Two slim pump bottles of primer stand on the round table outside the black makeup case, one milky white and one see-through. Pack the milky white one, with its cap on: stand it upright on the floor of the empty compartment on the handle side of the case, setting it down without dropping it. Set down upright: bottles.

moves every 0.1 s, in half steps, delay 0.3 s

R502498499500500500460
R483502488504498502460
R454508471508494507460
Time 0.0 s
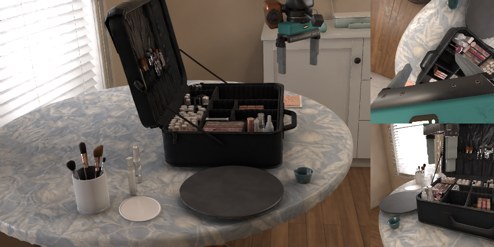C521 R572599581500600500417500444110

R424516453513488510472
R405520442518484513500
R395522438522482518500
R392522438522480521500
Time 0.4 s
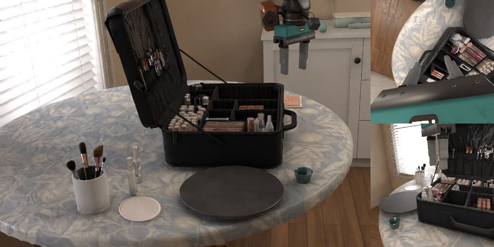C521 R566600578498600503418500442051

R392522438523478523500
R392522438523478523500
R390522436522476524500
R389522435519476523500
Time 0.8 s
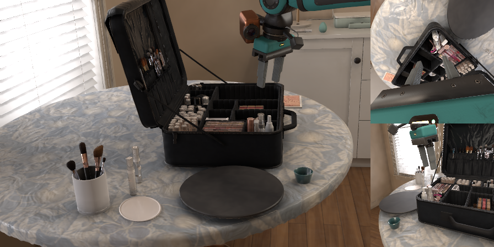C521 R546605567486598516426500433050

R391522434516476523500
R391520434515476522500
R394522434510476515500
R394526434505476509500
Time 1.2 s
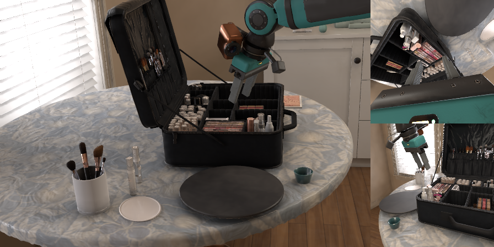C521 R525609555470592526437501423050

R394530434501476504500
R395532435498478501500
R396534437498480501500
R395538443498480501500
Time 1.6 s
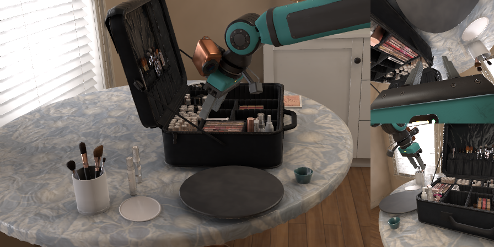C521 R505614543458587526449501414050

R398544449498482501500
R401548459498486501500
R415550471498490501500
R435546486
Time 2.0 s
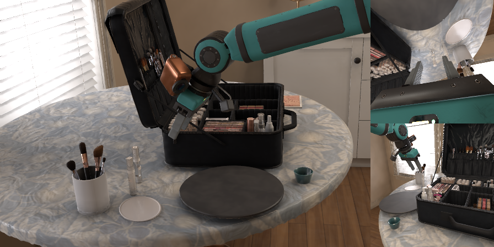C521 R485621532455587519461501408050

R461534496
R482516499
hold
R503496500501500502500
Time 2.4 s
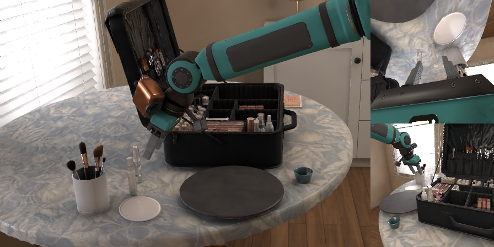C521 R469631527455588516466500406050

hold
hold
hold
hold
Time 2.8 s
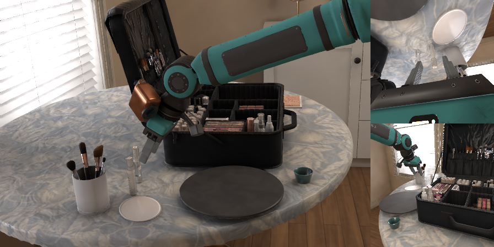C521 R468632527454587517466500406050

hold
R504494499
R504492499
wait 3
R487516506
R470536511500500503500
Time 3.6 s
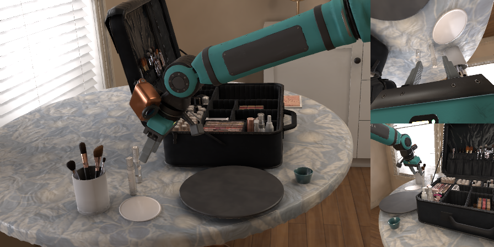C521 R468632527454587517466500406050

R456552515
R456552515501500504500
R460546514
R467538511
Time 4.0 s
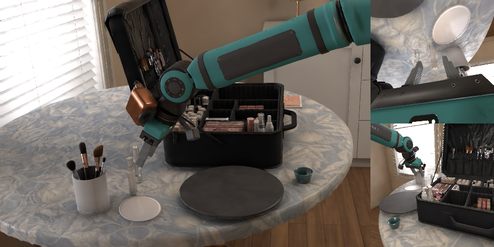C521 R464636529453587517466500406050

R476526509
R485516504
R494506502
hold
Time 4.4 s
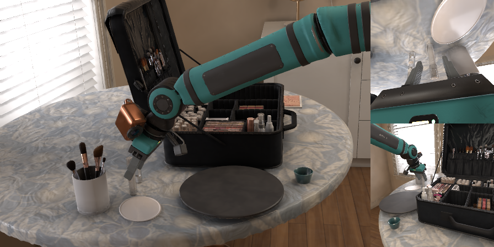C521 R456645531452586517466500406050

hold
R503496500501500502497
hold
R502496499500500500497
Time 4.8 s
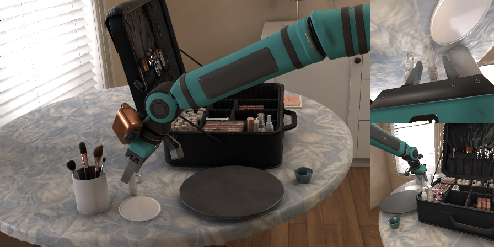C521 R455647532452586517466500406050

R502496499
R502496499500500500497
hold
R503496500500500500497
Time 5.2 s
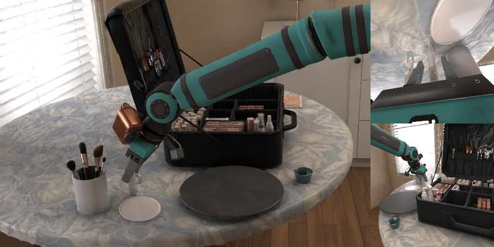C521 R455647532452586517466500406045

hold
R503498500500500500497
hold
R502496499498500501497
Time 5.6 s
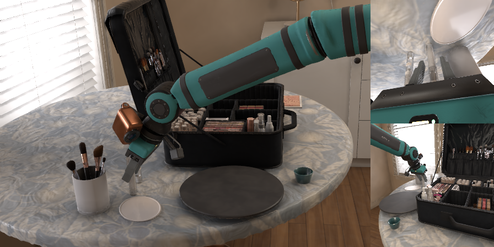C521 R455647532452586517466500406039

hold
R503496500500500500497
hold
R502496499501500502497
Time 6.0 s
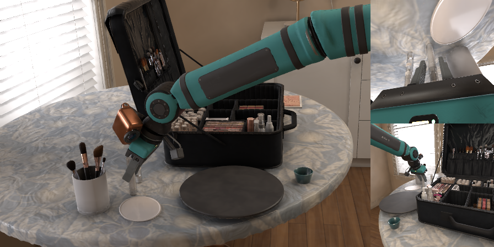C521 R455647532452586517466499406033

R502496499
R502496499500500500497
hold
R503498500500500500497
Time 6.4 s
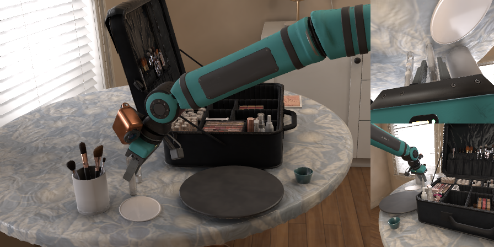C521 R455647532452586517466500406027

hold
R503496500500500500497
hold
R502496499500500500497
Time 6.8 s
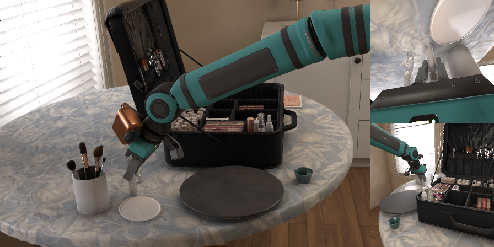C521 R455647532452586517466500406021

hold
R502496499500500500497
hold
hold
R503470500501500502500
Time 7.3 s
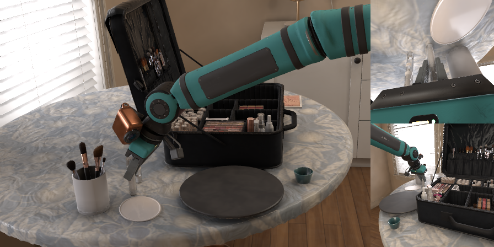C521 R455647532452586517466500406018

R504438502
R508404504
R515390506
R525382508500498500500
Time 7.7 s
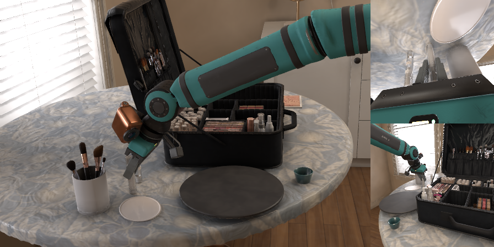C521 R455645532452586517466500406018

R538382513
R557392521500496500500
R572406529500496500500
R591428537500494500500
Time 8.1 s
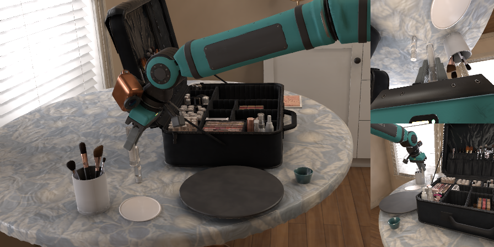C521 R458624533452586517467500406018

R602450541
R610470545500496500500
R613484548500496500500
R612494554500494500500
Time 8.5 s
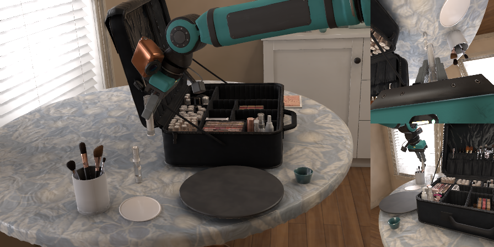C521 R472608539451586515470500405018

R609498559500494500500
R605498565500494500500
R602498570
R597498576500496500500
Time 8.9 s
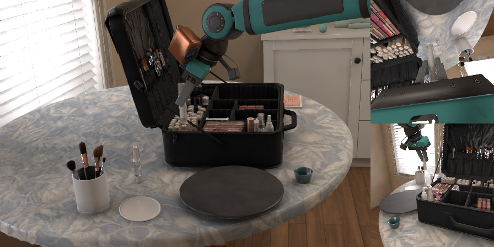C521 R493606548450586514473500404018

R594498579502496499500
R589498585502496499500
R585498588502496499500
R582502593499496498500
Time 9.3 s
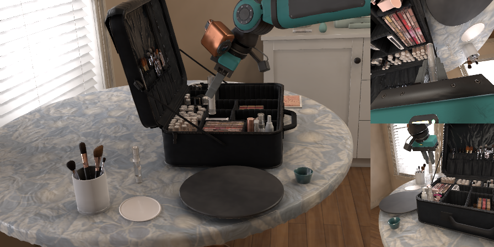C521 R512606562449585512476499403018

R579506593500496500500
R574520587
R567530577502498499500
R548542554
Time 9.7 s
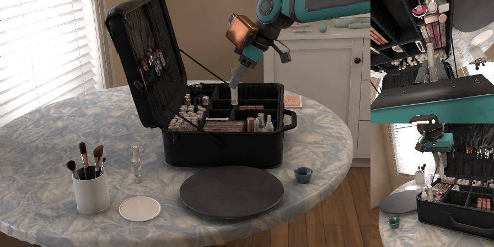C521 R528606579449586510479499402018

R528546532
R512532511
hold
hold
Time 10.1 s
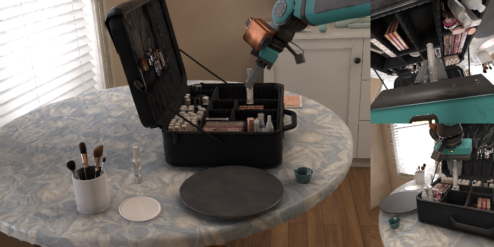C521 R539613592449586510481500402018

R502498499
hold
hold
hold
hold
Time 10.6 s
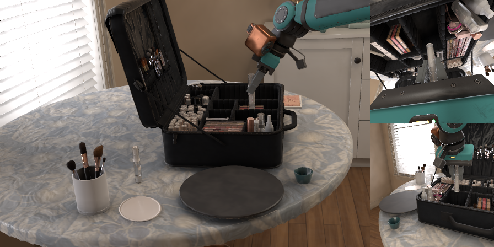C521 R540616593449586510481500402018

R499496498
hold
R500498497
hold
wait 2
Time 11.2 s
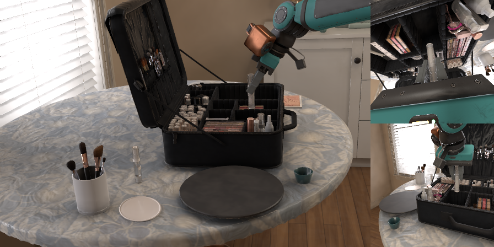C521 R539616593450586510480500402018

R499524498
R499554498
R500578500
R502584499
R502580499
R502572499
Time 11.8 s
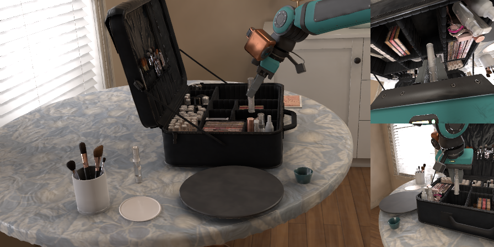C521 R539621593450586510481500402018

R502558499
R503544498
R502532499
R500522497
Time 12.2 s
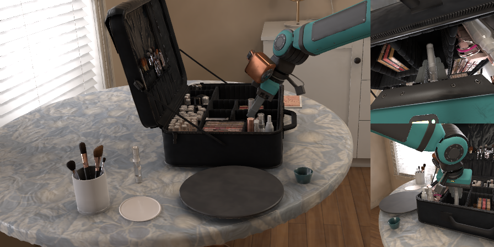C521 R539637593450586510481500402018

hold
hold
R502500499
hold
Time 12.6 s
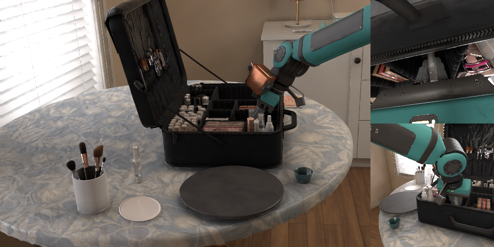C521 R539644593450586510480500402018

hold
R502500499499500498512
hold
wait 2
R506488498
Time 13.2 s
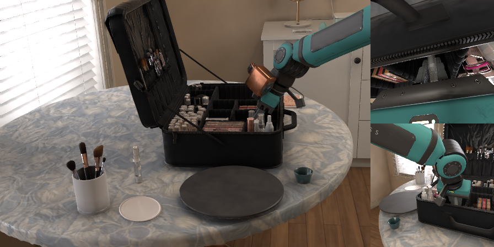C521 R539644593449586510480500402020

R515472496
R528450493
R541430490
R547414491
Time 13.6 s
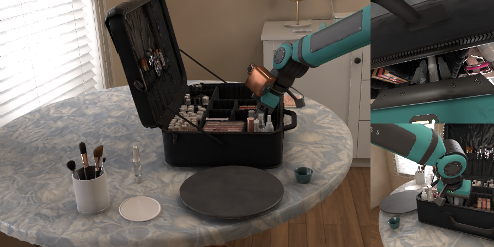C521 R539644593450586510480500402030

R548402490502500499500
R544396491500500497540
R539392492499500496540
R532400495499500496540
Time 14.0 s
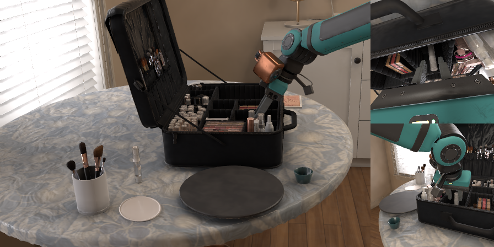C521 R546633591450586510480500402030

R526412494500500497540
R519438495499500498540
R510466497
R504490499500500500500
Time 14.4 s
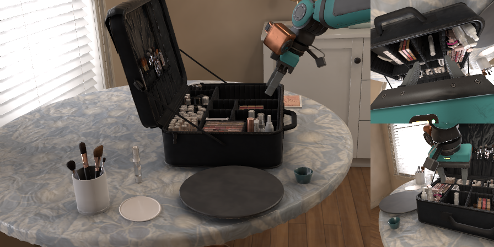C521 R553613590452587510480500402070

hold
R500498497
hold
hold
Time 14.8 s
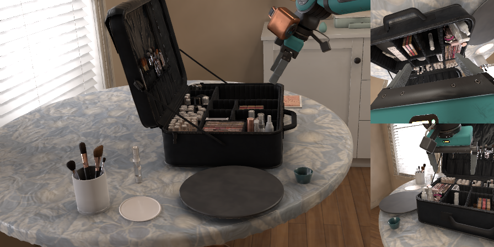C521 R556606590452587509480500402110

hold
hold
hold
hold
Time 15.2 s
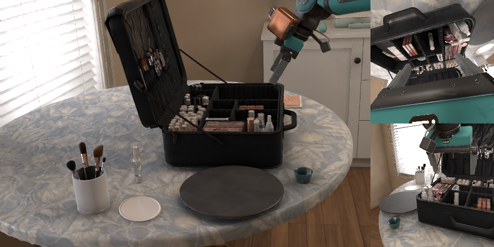C521 R556606590452587510480500402110

hold
hold
hold
hold
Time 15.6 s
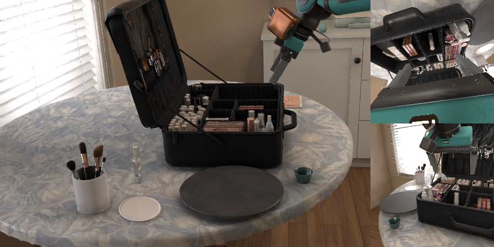C521 R556606590452587510480500402110

done
